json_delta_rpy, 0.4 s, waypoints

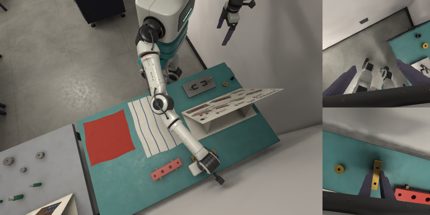R 518 -600 872, 0 0 -100, -53 -85 0, 20. L 340 150 1018, 0 0 -100, 54 -84 0, 128. Base. Camera 370 -685 1758, -18 30 -94, 89 46 -2

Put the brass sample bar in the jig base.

{"right": {"position": {"x": -28.3, "y": -17.2, "z": 55.8}, "rotation": {"roll": 0.0, "pitch": 0.3, "yaw": -3.9}, "grip": 0.00}}
